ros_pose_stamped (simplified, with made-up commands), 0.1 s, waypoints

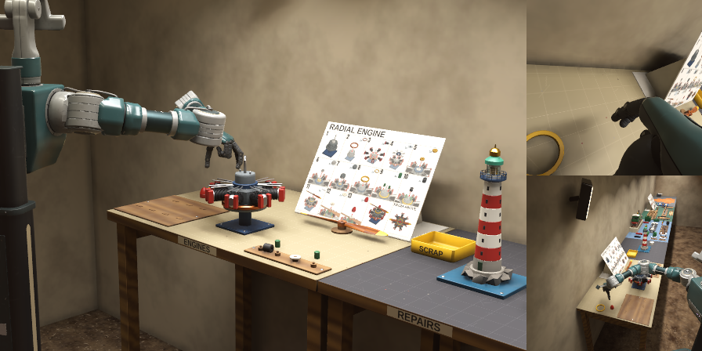R 582 -376 908, -1 -1 -100, 19 -98 1, 86, tips 14 -4 125, 23 97 126, 6 97 126, -10 40 66, -22 39 59. Base. Camera -1795 -1160 1433, 94 26 -22, 26 -96 0
pose: {position: {x: 0.5821, y: -0.3759, z: 0.9082}, orientation: {x: 0.996, y: 0.093, z: -0.006, w: 0.004}}
gripper: {position: 0.0861}
thumb: {thumb_x: 0.0144, thumb_y: -0.0039, thumb_z: 0.1247}
index: {index_x: 0.0235, index_y: 0.0972, index_z: 0.1258}
middle: {middle_x: 0.0058, middle_y: 0.0973, middle_z: 0.1256}
ring: {ring_x: -0.0097, ring_y: 0.0401, ring_z: 0.0659}
little: {little_x: -0.0217, little_y: 0.0391, little_z: 0.0591}
base: {forward: 0.0000, left: 0.0000, turn_left: 0.000}

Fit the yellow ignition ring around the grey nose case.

pose: {position: {x: 0.6326, y: -0.3491, z: 0.8841}, orientation: {x: 0.992, y: 0.124, z: -0.004, w: 0.006}}
gripper: {position: 0.0868}
thumb: {thumb_x: 0.0145, thumb_y: -0.0047, thumb_z: 0.1246}
index: {index_x: 0.0244, index_y: 0.0973, index_z: 0.1257}
middle: {middle_x: 0.0058, middle_y: 0.0975, middle_z: 0.1256}
ring: {ring_x: -0.0098, ring_y: 0.0401, ring_z: 0.0651}
little: {little_x: -0.0213, little_y: 0.0393, little_z: 0.0587}
base: {forward: 0.0000, left: 0.0003, turn_left: 0.001}
